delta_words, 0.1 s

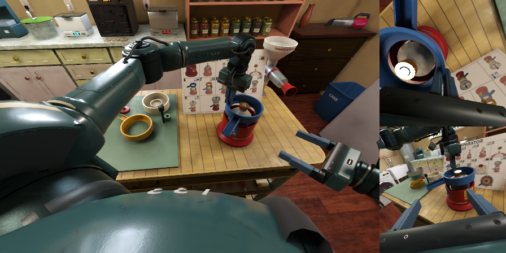R 290 331 230, -64 17 75, 76 0 65, 99. L 162 368 476, 0 100 0, -74 0 67, 5. Base. Head 31 48. Camera 527, 0 74 67, 100 0 0

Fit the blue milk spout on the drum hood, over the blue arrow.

R right 0 tipaway 0 L left 1 down 3 tipaway 0 close 5 B500500500 E500500
